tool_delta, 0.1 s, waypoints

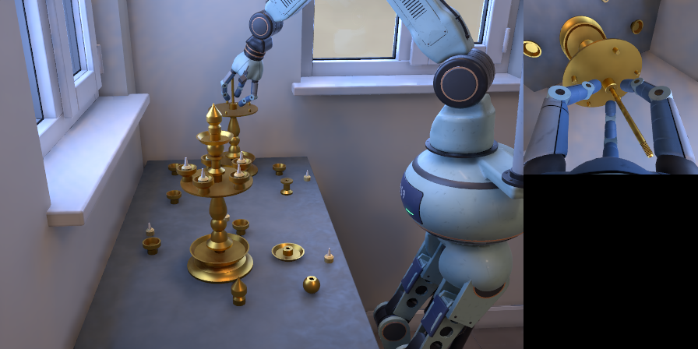R -80 402 1542, -36 89 29, -70 -46 54, 34, tips 0 -25 146, 22 12 146, -22 12 146. Base. Camera 648, 0 39 92, 100 1 0

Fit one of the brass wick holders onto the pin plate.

R555472462500499501518t500490500i508505500m492505500 B500500500
